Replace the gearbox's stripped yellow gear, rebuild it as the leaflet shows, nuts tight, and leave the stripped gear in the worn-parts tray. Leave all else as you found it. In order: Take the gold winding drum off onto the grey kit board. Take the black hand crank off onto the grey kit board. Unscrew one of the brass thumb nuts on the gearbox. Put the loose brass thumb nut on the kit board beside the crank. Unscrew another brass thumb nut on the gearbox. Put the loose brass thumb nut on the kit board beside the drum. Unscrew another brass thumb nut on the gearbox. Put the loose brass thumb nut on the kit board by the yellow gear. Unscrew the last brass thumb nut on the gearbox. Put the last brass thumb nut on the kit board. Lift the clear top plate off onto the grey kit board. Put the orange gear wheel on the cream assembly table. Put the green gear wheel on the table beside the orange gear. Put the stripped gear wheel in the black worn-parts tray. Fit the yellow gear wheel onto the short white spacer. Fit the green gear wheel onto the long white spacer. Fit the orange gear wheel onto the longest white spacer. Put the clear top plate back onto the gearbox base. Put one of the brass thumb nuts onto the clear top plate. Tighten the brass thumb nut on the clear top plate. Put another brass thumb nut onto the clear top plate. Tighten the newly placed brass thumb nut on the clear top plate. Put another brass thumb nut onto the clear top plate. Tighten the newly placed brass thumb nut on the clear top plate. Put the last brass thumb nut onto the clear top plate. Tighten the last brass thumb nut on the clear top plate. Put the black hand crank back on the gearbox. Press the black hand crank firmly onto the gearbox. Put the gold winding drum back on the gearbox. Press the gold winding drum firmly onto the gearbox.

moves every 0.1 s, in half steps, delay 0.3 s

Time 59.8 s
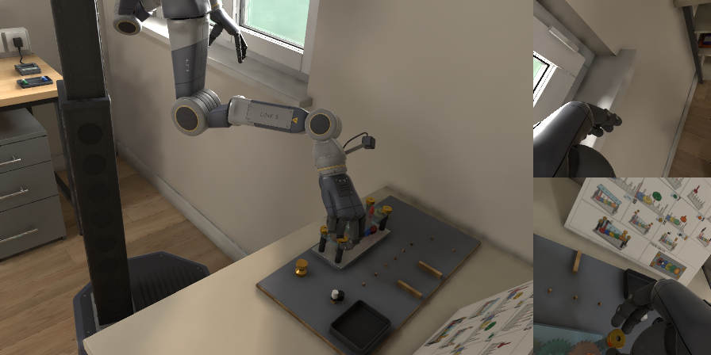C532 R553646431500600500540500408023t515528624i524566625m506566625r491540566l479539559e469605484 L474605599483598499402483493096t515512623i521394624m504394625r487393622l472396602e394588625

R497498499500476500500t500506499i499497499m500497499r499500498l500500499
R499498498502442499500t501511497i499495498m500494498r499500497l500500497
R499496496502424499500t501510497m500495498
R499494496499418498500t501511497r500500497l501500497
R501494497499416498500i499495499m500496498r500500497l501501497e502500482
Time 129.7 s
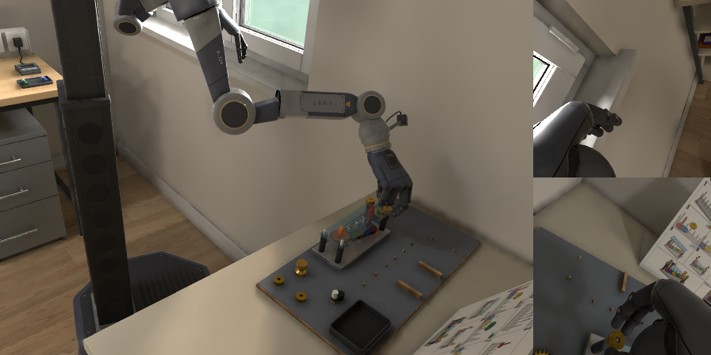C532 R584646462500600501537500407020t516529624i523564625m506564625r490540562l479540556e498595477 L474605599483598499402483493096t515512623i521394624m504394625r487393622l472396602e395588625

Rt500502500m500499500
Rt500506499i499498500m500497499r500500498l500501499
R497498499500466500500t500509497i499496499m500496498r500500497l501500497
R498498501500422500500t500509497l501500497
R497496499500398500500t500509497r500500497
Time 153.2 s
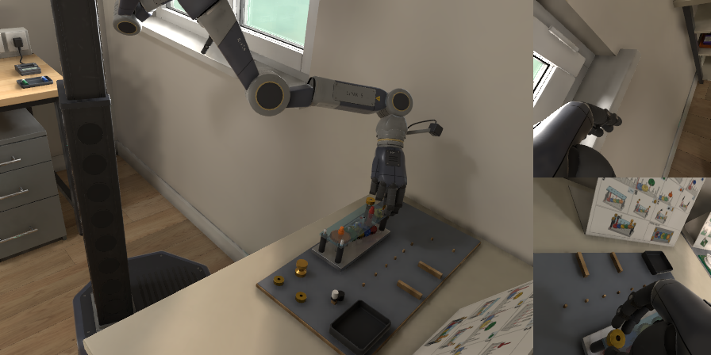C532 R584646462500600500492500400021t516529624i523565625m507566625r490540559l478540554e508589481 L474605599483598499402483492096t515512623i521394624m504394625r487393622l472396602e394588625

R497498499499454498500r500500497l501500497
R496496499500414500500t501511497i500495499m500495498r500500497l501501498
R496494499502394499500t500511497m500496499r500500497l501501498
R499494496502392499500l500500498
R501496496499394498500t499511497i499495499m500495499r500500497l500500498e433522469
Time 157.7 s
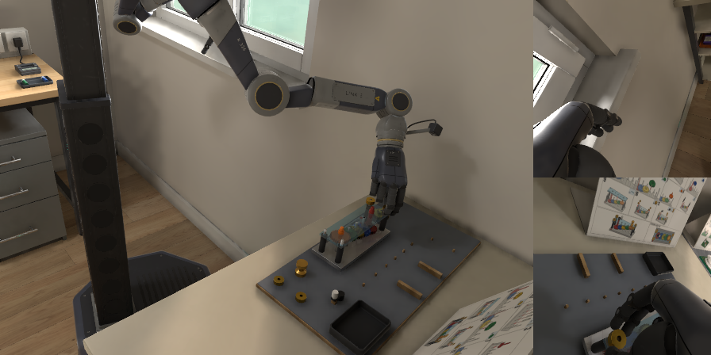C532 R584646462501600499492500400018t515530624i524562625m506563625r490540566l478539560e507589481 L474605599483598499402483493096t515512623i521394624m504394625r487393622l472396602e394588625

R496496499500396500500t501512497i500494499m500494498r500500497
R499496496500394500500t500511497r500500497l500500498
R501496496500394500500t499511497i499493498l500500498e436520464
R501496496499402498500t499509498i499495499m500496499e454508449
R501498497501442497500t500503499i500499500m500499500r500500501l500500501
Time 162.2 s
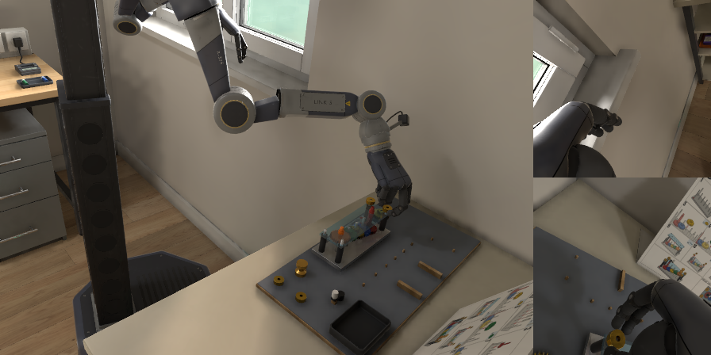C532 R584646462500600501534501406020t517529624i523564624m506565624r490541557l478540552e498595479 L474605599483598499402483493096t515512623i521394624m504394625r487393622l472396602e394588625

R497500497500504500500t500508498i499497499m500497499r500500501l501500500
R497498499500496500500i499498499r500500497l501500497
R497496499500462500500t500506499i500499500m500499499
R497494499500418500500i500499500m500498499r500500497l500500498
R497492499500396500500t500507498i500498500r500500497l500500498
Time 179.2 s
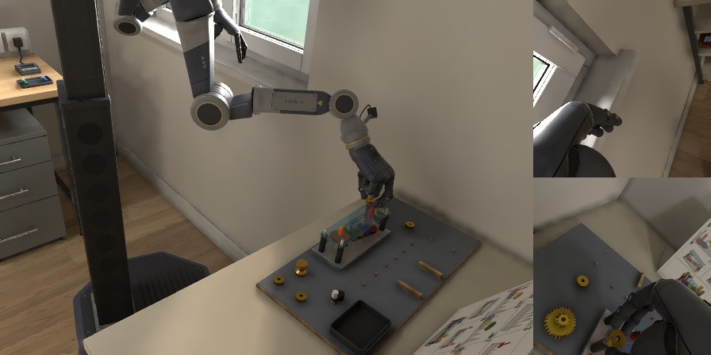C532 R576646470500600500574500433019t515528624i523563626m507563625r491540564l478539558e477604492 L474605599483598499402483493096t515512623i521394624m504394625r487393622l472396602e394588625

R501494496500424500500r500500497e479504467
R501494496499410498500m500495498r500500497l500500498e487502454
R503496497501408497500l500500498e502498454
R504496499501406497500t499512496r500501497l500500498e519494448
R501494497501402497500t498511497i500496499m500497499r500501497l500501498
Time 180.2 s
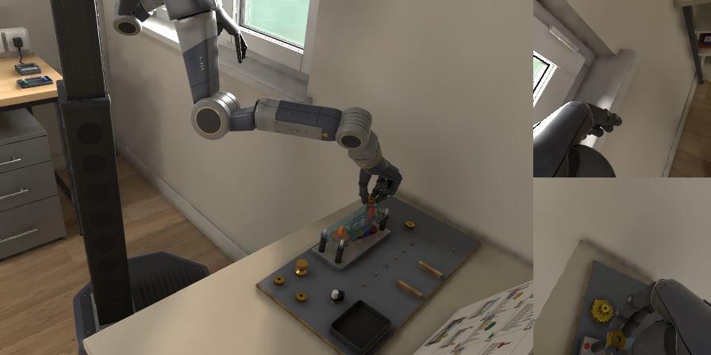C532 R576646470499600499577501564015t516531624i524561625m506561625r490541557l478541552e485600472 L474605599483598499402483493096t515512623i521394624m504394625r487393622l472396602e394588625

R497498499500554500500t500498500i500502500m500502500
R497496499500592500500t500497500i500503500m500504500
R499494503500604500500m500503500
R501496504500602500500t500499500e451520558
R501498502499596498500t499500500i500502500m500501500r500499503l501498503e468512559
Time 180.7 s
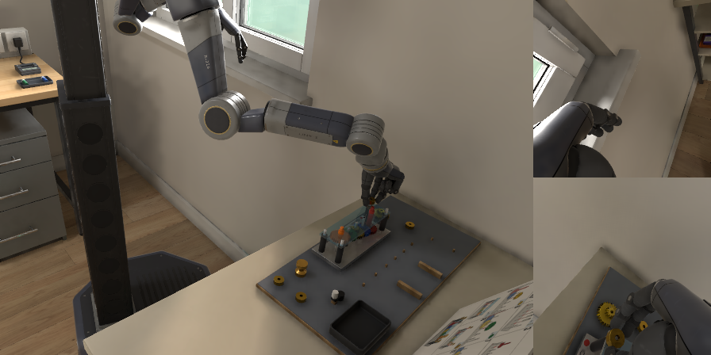C532 R576646469500600500585500552020t517529625i524564625m506563625r490541558l478541553e482601474 L474605599483598499402483492096t515512623i521394624m504394625r487393622l472396602e394588625

R500500500497592499500r500499504l501499504e484504550
R499500498498594501500r500499504l501499504e501500544
R497500499500594500500l500500502e519496546
R498502501500576500500t499502499m501501500r500500504l500499503
R497502503498538501500t500507499i499498500m500499500r500500503l500500502
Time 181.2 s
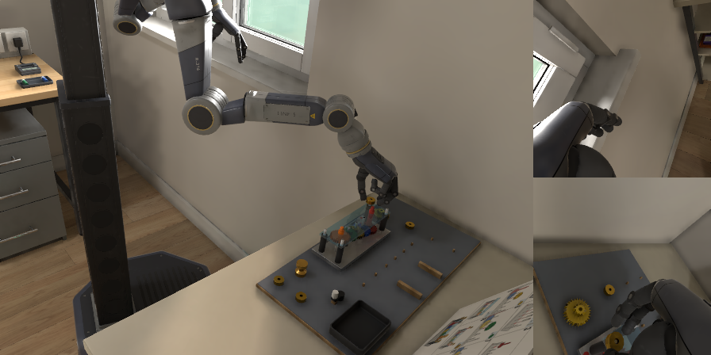C532 R576646470500600500593500463024t516527625i524566625m506565625r490540562l479540557e475604488 L474605599483598499402483493096t515512623i521394624m504394625r487393622l472396602e394588625

R496504499t500511497i499496499m500496499r500501499l500500499
Rt501515496i499494498m500494498r500500497l501500497
R497498499500480500500t501513496l501501497
R501496497500442500500i500496499m500496499r500500497l501501497e484504478
R503496497500416500500r500500497e484504463
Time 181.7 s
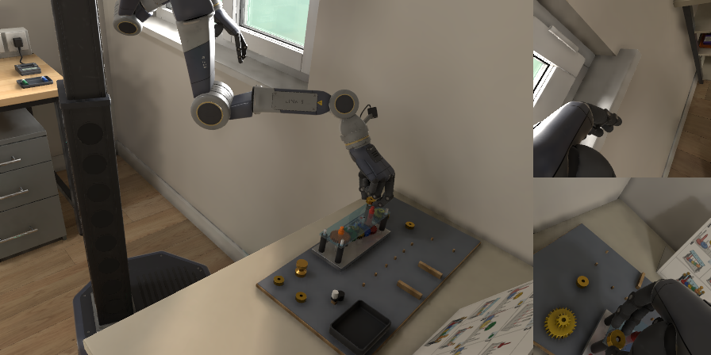C532 R576646470500600500574500433016t516532624i523563624m506563624r490541563l479539557e477604492 L474605599483598498402483493096t515512623i521394624m504394625r487393622l472396602e394588625

R503496497500408500500l500500498e496502459
R504496499499406498500r500500497l500500498e511498455
R504496499501404497500l500500498e525492446
R502496499502398499500l500501498
R499496498502394499500m500498499r499501498
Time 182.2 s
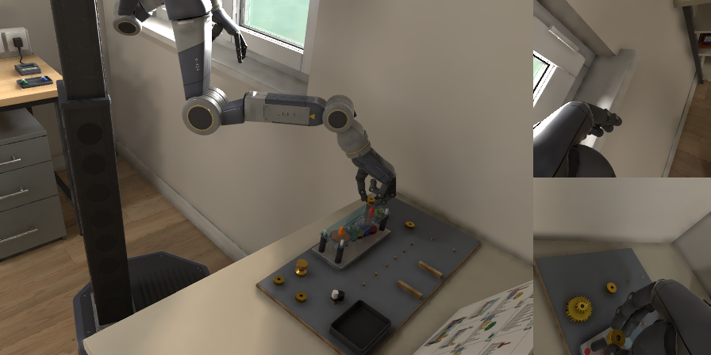C532 R576646470499600500600501499015t516532624i523562624m506562624r491540559l479540554e475604483 L474605599483599499402483493096t515512623i521394624m504394625r487393622l472396602e394588625

R500498500501392497500t499511497
R500498500501418497500t500505499i500499500m500499500r500501500
R500500500502464499500t500499500i500501500m500500501r501499501l500499501
R498498501502520499500t500498500i500502500m500502500
R498496501500572500500i500501500
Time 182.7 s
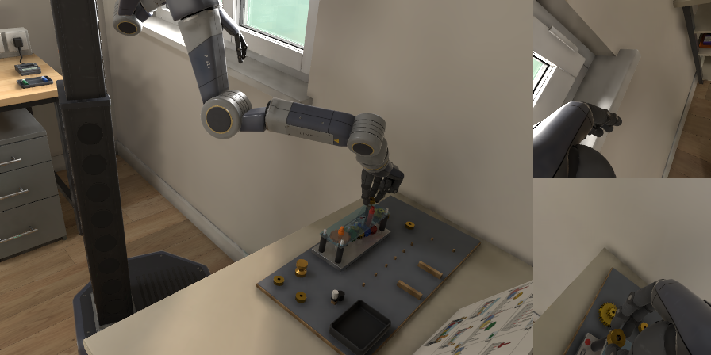C532 R576646470500600499562501578015t517532624i524562624m506562624r490541557l479541552e490598470 L474605599483598499402483493096t515512623i521394624m504394625r487393622l472396602e395588625

R498496501500598500500
R499496504499604498500
R501496504499602498500i500499500e454516555
R504494499499596498500e477508553
R504496499499592498500e494502547
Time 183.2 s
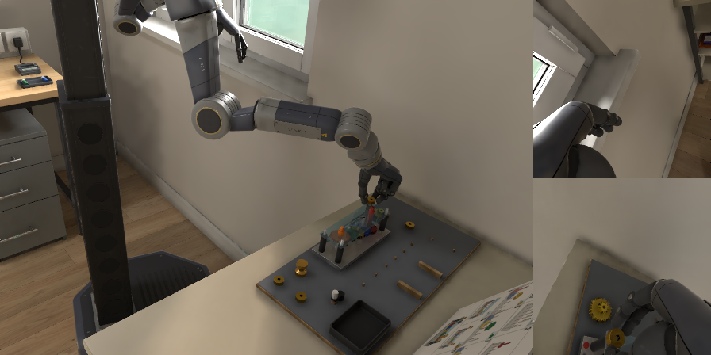C532 R576646470499600500596501526019t516530624i524564625m506564624r491540558l478540553e478603479 L474605599483598499402483492096t515512623i521394624m504394625r487393622l472396602e395588625

R500500500497592499500t500502500e506498545
R496506501498590501500t501503499
R496504501500562500500e520494525
Rt501503499
R498500501498504501500
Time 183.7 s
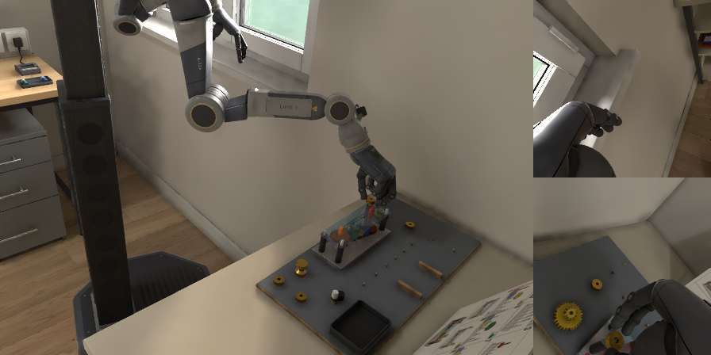C532 R576646470500600500581500441019t516529624i524563625m506564624r491540558l478540553e476604491 L474605599483598499402483493096t515512623i521394624m504394625r487393622l472396602e395588625

hold
R500498500
Rt499498501i500500501m500500501r499500507l501499506
Rt499501500i500501500r499500508l501499507
Rt499507499i499498500m500498500r499501505l500500504
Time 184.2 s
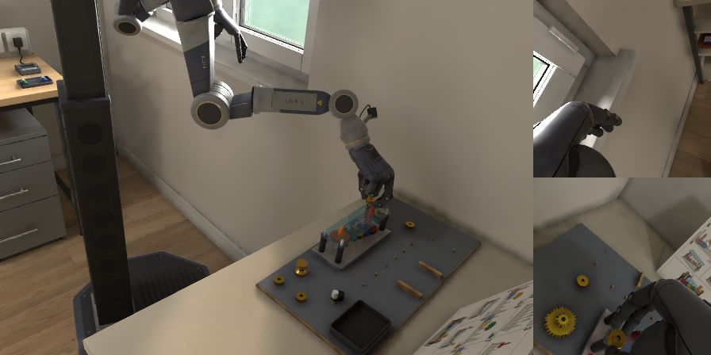C532 R576646470500600500574500433018t517530623i524563625m506564624r491540558l478540553e477603493 L474605599483598499402483493096t515512623i521394624m504394625r487393622l472396602e394588625

Rt500514497i499494499m500494498r500501498l500501498
R497498499500496500500i499494499r500500497l501500497
R499498496500466500500t501513496i500495498m500494498r500500497l501501498
R502496495500428500500i499494498r500500497l501501498e479506467
R502494495502410499500t500513496m500494498l500500498e485504454
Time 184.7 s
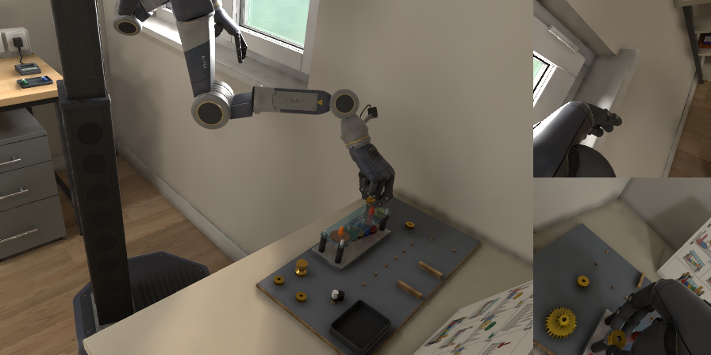C532 R576646470500600500575500434015t516532624i523562625m506562625r490541562l479540556e477603493 L474605599483598498402483493096t515512623i521394624m504394625r487393622l472396602e394588625

R503494497502408499500i499495499r500500497l500500498e501500455
R504494499501408497500r500501497l500500498e516496451
R502496499501404497500e531490446
R499496498501398497500m500496499l500501498
R499496498501394497500
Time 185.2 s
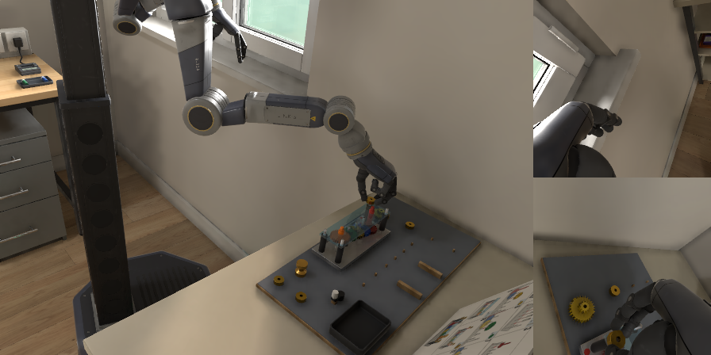C532 R576646470499600500600501506014t517531624i523560625m506561624r490541558l479540553e476604482 L474605599483599499402483493096t515512623i521394624m504394625r487393622l472396602e394588625

R499498498502398499500t499510497i500497499m500497499r500501499
R499498498502436499500t500503499i500499499m500499499r500501500l500500501
R500500500502486499500t500499500i500501500m500501500r500500501l500499501
R498498501500544500500t499498500i499502500m500502500r500499501
R497496499500588500500t499497500i500503500m500503500
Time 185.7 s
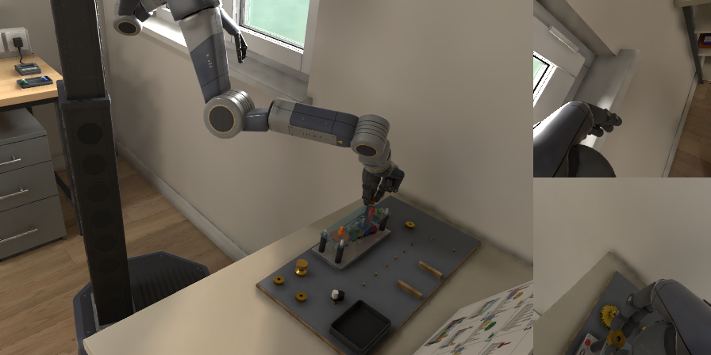C532 R576646470500600500560500580015t517531624i524562625m506561625r490542557l478541552e490597469 L474605599483598499402483493096t515512623i521394624m504394625r487393622l472396602e394588625

R498496501500602500500i500502500
R501496504500602500500e447520553
R503496501499600498500i500501500m500501500r500500502l501500502e463512556
R502498499499594498500t499500500m500502500r500498503l500500503e481506552
R500500500498592501500m500501500e498502546
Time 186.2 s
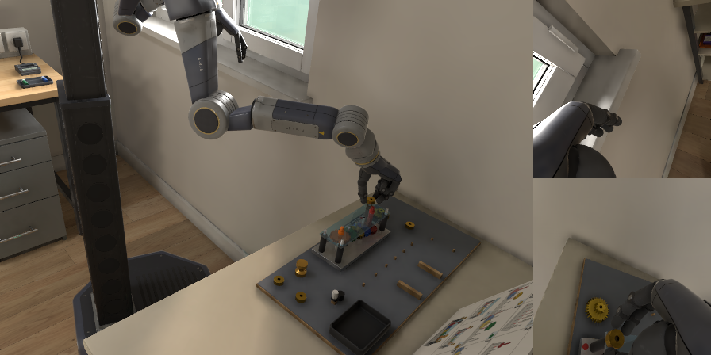C532 R576646470499600501598500519022t516528624i523564625m506564625r490541558l478540553e477603480 L474605599483598499402483492096t515512623i521394624m504394625r487393622l472396602e395588625

R497500499498594501500r500500502l500500502e515496546
R496500499498582501500t499500500i500497500m500496500r499501506l501499505
R497502503500546500500t500505499i500499500m500499500r500501505l501499504e517494524
R496506501t500510498i500497499m500497499r500501501l501500501
Rt501515496i499495498m500496498r500500497l500500497
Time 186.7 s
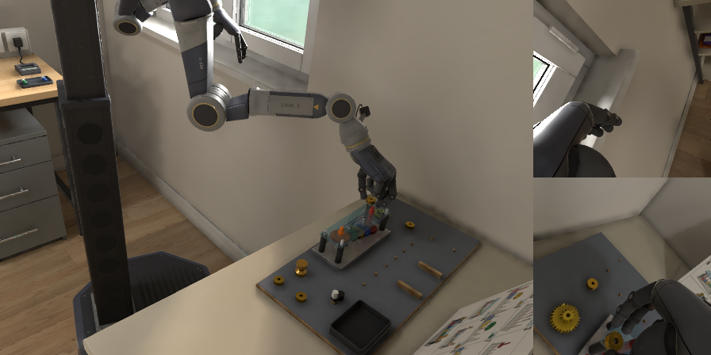C532 R576645469500600500578500438023t515527624i523565625m506565625r490540562l478540557e477604492 L474605599483598499402483493096t515512623i521394624m504394625r487393622l472396602e395588625

R497498499498486501500i499495499l501500497
R501496497498450501500m500496499r500500497l501500497e485504478
R502496495500420500500r500500497e481506460
R503496497502408499500t500511497l500500498e492504456
R504494499501408497500t500512497r500500497l500500498e507498455
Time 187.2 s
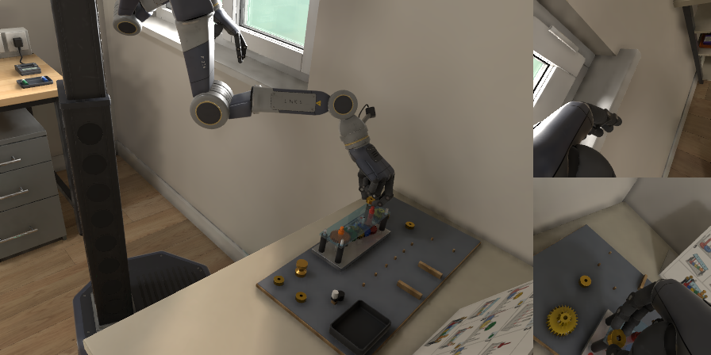C532 R576646470500600500584500446015t516532623i523562624m506562624r490540562l479539556e476604491 L474605599483598498402483493096t515512623i521394624m504394625r487393622l472396602e394588625

R504496499501406497500l500500498e522492449
R502496499500400500500r500501498l500501498
R499496498500394500500r499501498l500501498
R499498498501392497500t499512496e572468442
R499498498503412497500t499507498i500498499m500498499
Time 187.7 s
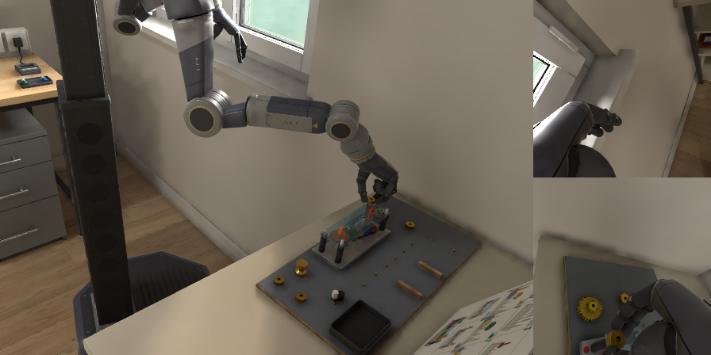C532 R576646470499600499595501532015t516532624i523562625m507562624r491540558l479540553e479603479 L474605599483599499402483493096t515512623i521394624m504394625r487393622l472396602e394588625

R499500498504456499500t500501500i500499500m500499500r501500501l500499501
R500500500502508499500t500498500i500501500m500501500
R498498501500562500500t499497500i500502500m500502500
R498496501500596500500
R499494503500604500500
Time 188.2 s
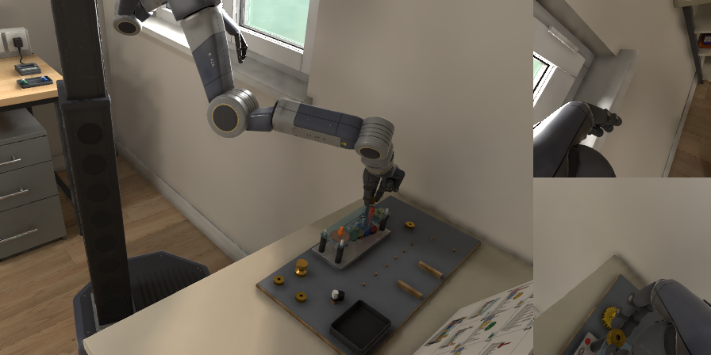C532 R576646469500600500565500576017t517531624i523563625m507562624r491541558l478540552e489598471 L474605599483598499402483493096t515512623i521394624m504394625r487393622l472396602e394588625

R501494504500602500500i500499500e455518557
R503496501500598500500i500499500m500501500e473510559
R502498499500596500500e489504551
R499502498497596499500t501501500e502498546
R496506501498594501500e516494543
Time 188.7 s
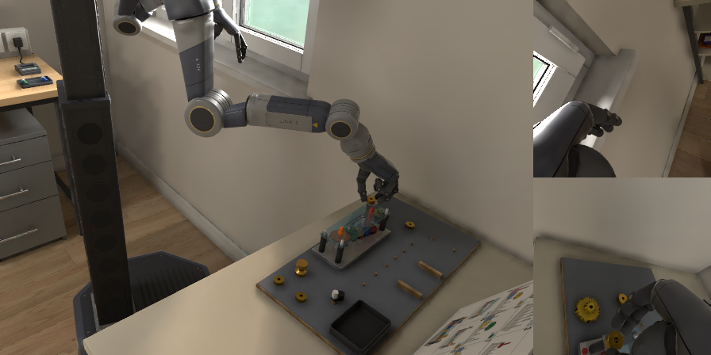C532 R576645470500600501600500493021t515528624i523564625m507564624r491541558l478540553e476604485 L474605599483598499402483492096t515512623i521394624m504394625r487393622l472396602e395588625

R495504504500566500500t501502500
R496500501497528499500
R497498499498506501500t499500500i500501500r499499502l500500502
Rr499499504
Rt499501500i500501501m500500501r499500508l501499505
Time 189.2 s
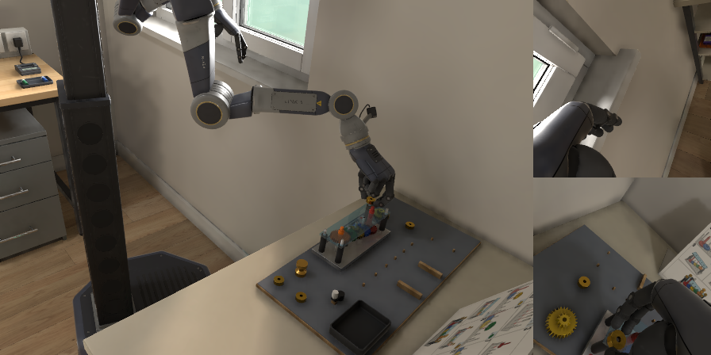C532 R576646470501600500574499433020t516529624i523563625m507565624r491541558l478540553e477603493 L474606599483598498402483493096t515512623i521394624m504394625r487393622l472396602e394588625

Rm500501501l501500505
R498500501t500506499i500498500m500498500r500501503l501500503
R498500501500498500500t501512497i500495498m499495498r500500497l500501499
R498500501500496500500t501514496i499494498m499494498r500500497
R501498497500470500500r500500497l500500497
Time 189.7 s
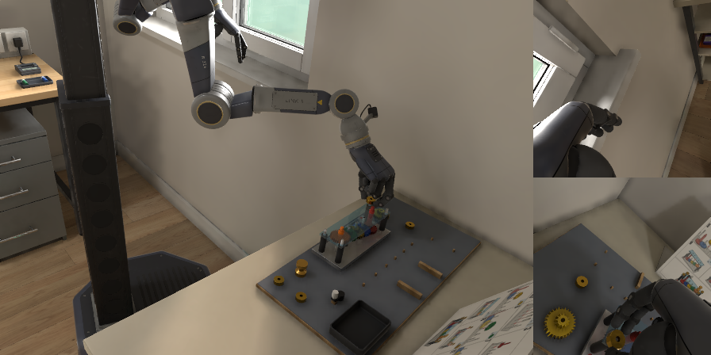C532 R576646470500600500574500433020t515530624i523564626m507565625r490540566l479539559e478603493 L474605599483598499402483493096t515512623i521394624m504394625r487393622l472396602e394588625

R502496495500432500500t501512497i499495499m500495499r500500497l501500498e483506470
R502494495500412500500l501501498e486504456
R503494497502408499500r500500497l500501498e499500456
R504496499501408497500t499513496r500501497l500500498e514496452
R502496499501404497500l500500498e529490447
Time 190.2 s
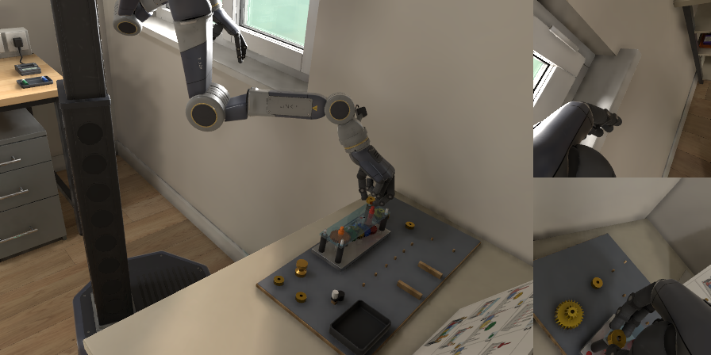C532 R576646470499600500595501470015t516532624i523562625m506562625r490540561l479540555e475604488 L474605599483598498402483493096t515512623i521394624m504394625r487393622l472396602e394588625

R501496497502398499500
R501496497502394499500i500497499m500498499r500501498l500501498
R499498498501396497500t499510497
R499498498503432497500t500504499i500499500m500499500r500500499l501500500
R500500500502482499500t500499500i499500500m500501500r500499501l500499501
